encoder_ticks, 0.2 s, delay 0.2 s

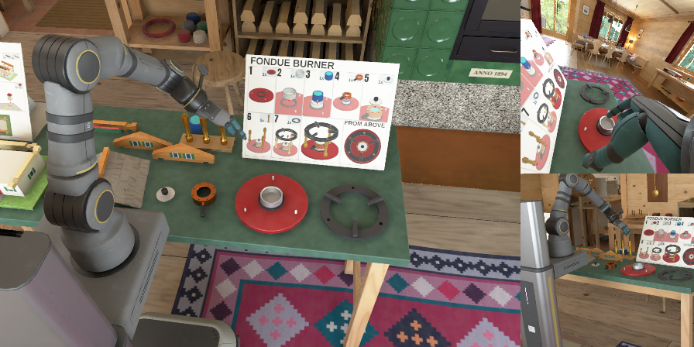R joints 5 18 -8 115 127 -57 -23, 417 -212 183, 32 -29 -90, -61 -79 4, 46, tips 13 -1 104, 13 79 105, 5 36 62. Torso joints 570. Base. Camera -402 -422 936, 66 12 -74, 14 -99 -3
2110,2257,1955,3361,3487,1399,1791,46,13,-1,104,13,79,105,5,36,62,570,0,0,2048

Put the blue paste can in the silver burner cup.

2050,2400,2043,3120,3562,1283,1689,46,13,0,104,13,79,105,5,36,62,570,0,0,2048
